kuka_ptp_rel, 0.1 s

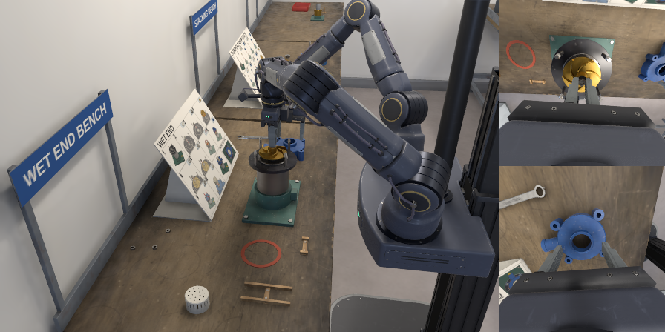R joints 41 33 18 101 -40 46 -83, 423 -407 80, 0 0 -100, -99 10 0, 76. L joints -16 53 40 80 -45 78 -115, 443 -84 227, 0 -1 -100, -4 -100 1, 12. Torso joints 526. Base. Camera 269 1134 888, 17 -84 -52, -98 -18 -3

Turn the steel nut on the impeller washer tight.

L: PTP_REL {A1 0.17, A2 0.06, A3 0.25, A4 0.06, A5 -0.15, A6 0.02, A7 -1.99}
L: GRIP(27.3)
